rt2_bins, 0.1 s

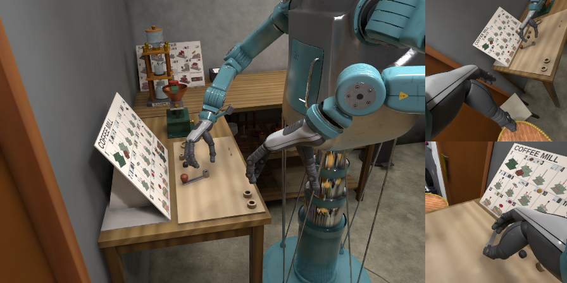R 424 -49 68, -14 38 -91, 94 35 0, 45, tips 15 16 125, 24 77 125, 7 77 126. L 309 350 242, 0 0 -100, -86 50 0, 96, tips 15 12 123, 21 -106 124, 4 -106 125. Base. Camera 509 822 588, -12 -88 -46, -99 16 -5

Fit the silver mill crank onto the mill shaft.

0 128 128 127 128 129 129 137 128 130 128 128 127 128 128 127 128 128 128 128 128 128 128 0 128 128 128 128 128 128 128 128 128 128 128 128
